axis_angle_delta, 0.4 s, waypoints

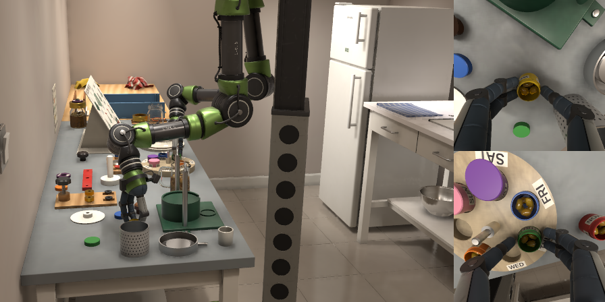R 317 -223 41, 0 0 -100, 10 -99 0, 45, tips 0 -31 146, 12 30 147, -12 30 147. L 293 428 35, -1 1 -100, -71 70 1, 33, tips 0 26 145, 12 -25 147, -12 -25 147. Base. Camera -129 1826 665, 12 -95 -28, -99 -13 3

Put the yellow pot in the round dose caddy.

right position: 0.0 0.0 0.7; rotation: -0.08 0.11 -0.99 0.3; gripper: 4.5; thumb: 0.0 0.0 0.0; index: 0.0 0.0 0.0; middle: 0.0 0.0 0.0
left position: 0.0 0.0 0.7; rotation: -0.06 0.08 -0.99 0.5; gripper: 1.6; thumb: 0.0 -1.6 -0.6; index: 0.0 1.3 -0.4; middle: 0.0 1.3 -0.4
base: 0.0 0.0 0.0
